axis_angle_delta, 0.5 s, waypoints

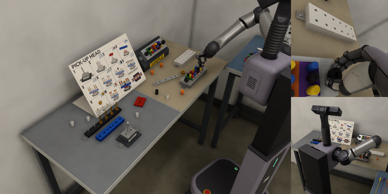R 493 -119 896, -1 1 -100, 87 -49 -1, 18, tips 13 23 104, 20 52 105, 5 55 105, -8 34 52. Base. Camera -399 1012 1833, 60 -46 -65, -61 -79 0

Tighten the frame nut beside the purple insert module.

position: -0.1 -0.2 0.1; rotation: -0.01 0.00 -1.00 73.6; gripper: 0.3; thumb: 0.2 2.0 -0.7; index: -0.2 -1.0 -0.4; middle: 0.0 -0.8 -0.3; ring: 0.0 0.1 -0.3
base: 0.0 0.0 0.0
